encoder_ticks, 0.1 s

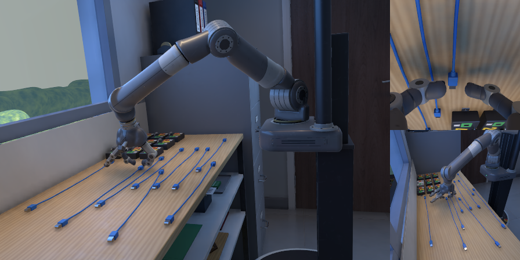R joints -55 50 -34 81 -153 -72 -135, 617 256 23, 7 -34 -94, 100 3 6, 26, tips 0 -25 158, 30 125 157, 0 25 160, -30 125 157. Torso joints 711. Base. Camera -11 1330 378, 33 -92 -19, -94 -32 -9
1425,2616,1659,2971,309,1225,510,26,0,-25,158,30,125,157,0,25,160,-30,125,157,711,0,0,2048

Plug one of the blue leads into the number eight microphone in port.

1406,2640,1626,2975,344,1240,484,20,0,-24,158,30,126,157,0,20,160,-30,126,157,710,0,0,2048
